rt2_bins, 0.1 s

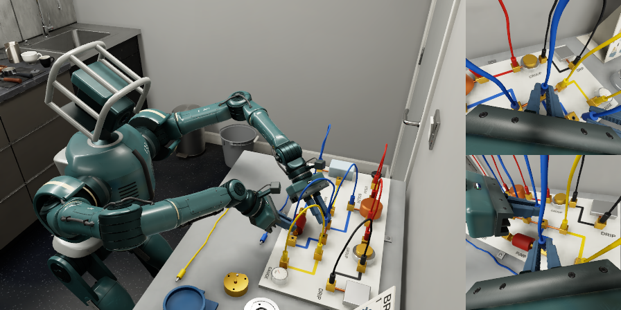R 590 22 93, 67 39 -63, 52 -85 3, 12. L 671 80 93, 64 -46 -62, -60 -80 -3, 12. Base. Camera 749 -781 844, -32 78 -54, 93 37 -2

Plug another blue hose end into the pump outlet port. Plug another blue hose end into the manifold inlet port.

0 128 128 127 131 127 126 254 129 128 126 124 127 129 254 128 128 128
